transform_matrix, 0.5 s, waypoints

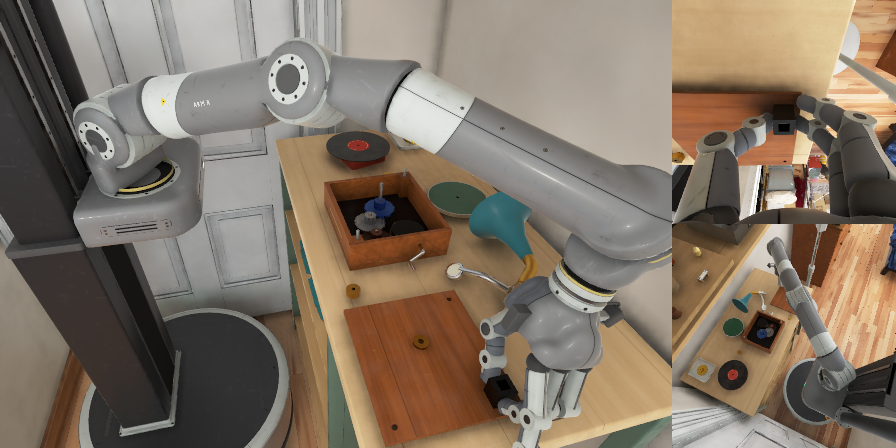R 565 -503 41, -24 -2 -97, -1 -100 3, 22, tips 0 -24 175, 30 25 178, 0 21 177, -30 95 176. Base. Camera 282 -742 550, 17 77 -62, 98 -21 1
matrix: 0.971 -0.008 -0.240 0.565 -0.014 -1.000 -0.024 -0.503 -0.240 0.027 -0.970 0.041; gripper: 0.022; thumb: 0.000 -0.024 0.175; index: 0.030 0.025 0.178; middle: 0.000 0.021 0.177; ring: -0.030 0.095 0.176
base: 0.000 0.000 0.000

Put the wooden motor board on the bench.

matrix: 0.970 -0.009 -0.241 0.564 -0.014 -1.000 -0.021 -0.502 -0.241 0.024 -0.970 0.032; gripper: 0.007; thumb: 0.000 -0.003 0.166; index: 0.030 0.004 0.170; middle: 0.000 0.004 0.171; ring: -0.030 0.094 0.176
